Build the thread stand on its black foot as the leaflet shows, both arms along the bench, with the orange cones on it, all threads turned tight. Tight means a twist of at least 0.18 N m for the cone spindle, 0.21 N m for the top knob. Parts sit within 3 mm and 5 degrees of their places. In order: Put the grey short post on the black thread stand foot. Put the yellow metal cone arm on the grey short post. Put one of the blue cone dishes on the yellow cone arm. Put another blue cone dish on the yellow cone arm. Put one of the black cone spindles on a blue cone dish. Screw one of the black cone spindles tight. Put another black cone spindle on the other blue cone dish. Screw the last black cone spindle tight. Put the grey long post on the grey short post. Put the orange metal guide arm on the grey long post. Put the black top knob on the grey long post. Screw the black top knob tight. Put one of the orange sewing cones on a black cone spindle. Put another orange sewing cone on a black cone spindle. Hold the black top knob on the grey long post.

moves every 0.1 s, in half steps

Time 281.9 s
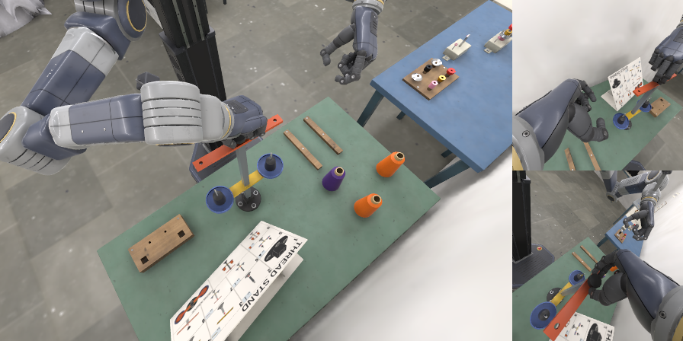C566 R492609321499600500570500571025t514527624i524568625m506566625r490540566l479539559e406587306 L542606359443579476462500592023t517480607i517427608m506456574r490460566l479461560e576614457

R498498501500602500500t504528490i498486496r500500497
R501498502500602500500t504527490i498485496m500486495r500500497l501501497
R502498504499602498500t504526491i498486496r500500497
R499498503497596499500t504524492i498487497m500488496r500500497l501501498e471432514
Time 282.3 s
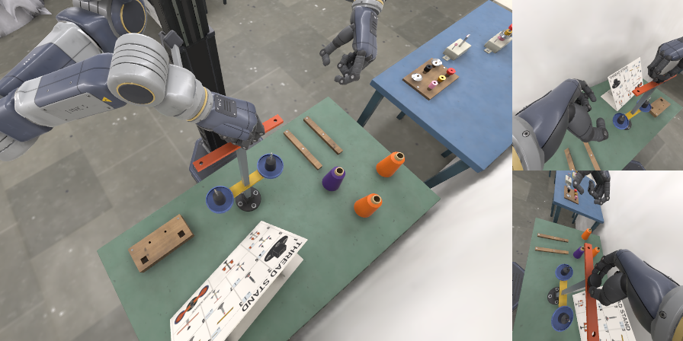C566 R492609321499600501599501511023t514528624i524567625m506565625r490540562l479540556e392581311 L542606359443579476462500592023t517480607i517427608m506456574r490460566l479461560e576614457

R499498503498590501500t504520493i499490497m500490496r500500497l500500498
R499498503500588500500t503517495i499492498m500492497l500500498e527434492
R499498503500588500500t502513497i499494499m500494498r500501497l500500498e559468474
R501498502500592500500t502511497i499495499m500495498l500501498e593486462
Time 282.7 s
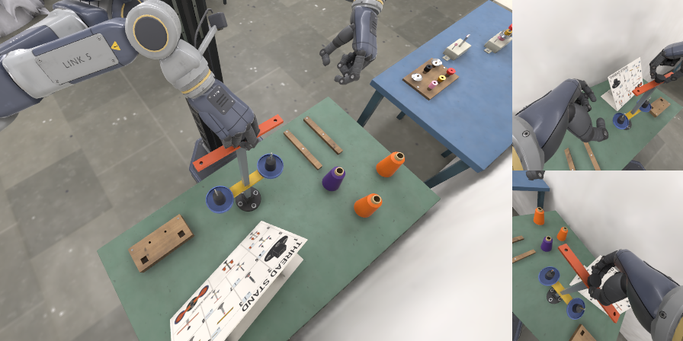C566 R491609321499600501583501445024t515528624i524567625m506566625r490540559l479540553e397568309 L542606360443579476462500592023t517480607i517427608m506456574r490460566l479461560e576614457

R501498502500598500500t502510498m500496499e621486463
R499498503500602500500t501505499i500498499m500498499r500500501l501500500
R499498503499602503500t500500499i500501500m500500499r500499501l500499501e625454491
R499498503499572503500t500499500i500502500m500502500e585460501
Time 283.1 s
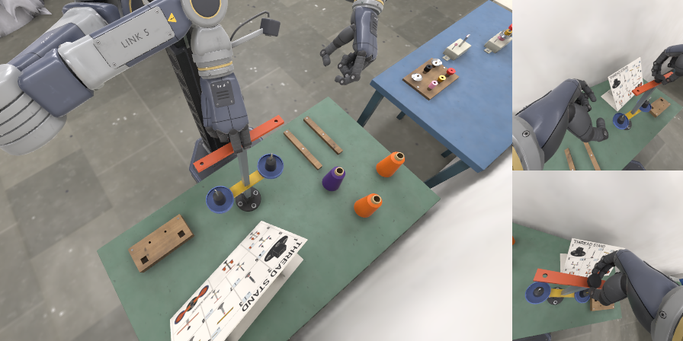C566 R492609321500600501514501401026t514526624i524568625m507566625r490540558l479541552e423562304 L542606359443579476462500592023t517480607i517427608m506456574r490460566l479461560e576614457

R499498503498530501500t500498500i500503500m500503500
Rt501497500i500504500m500504500
Rt501494500i500505500m500506500r500500502l500500502
R496500502501500502500t501495500i500503500r500500504l501499504
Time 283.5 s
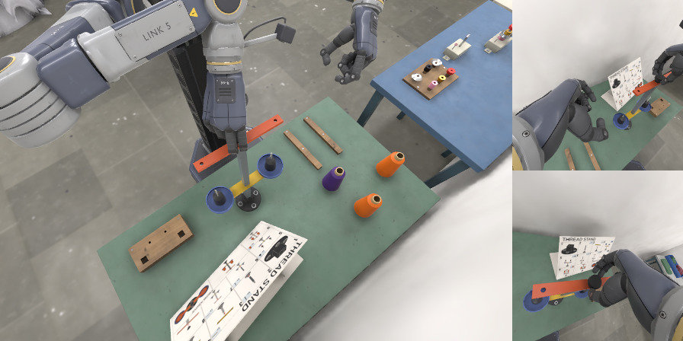C566 R492609321500600500501500400034t515522624i524572625m507571625r490540559l478540553e428560304 L542606360443579476462500592023t517480607i517427608m506456574r490460566l479461560e576614457

Rt500497500r500499503l500499503
Rr500500502
Ri499500500r500500502l500500502
Rr500500502
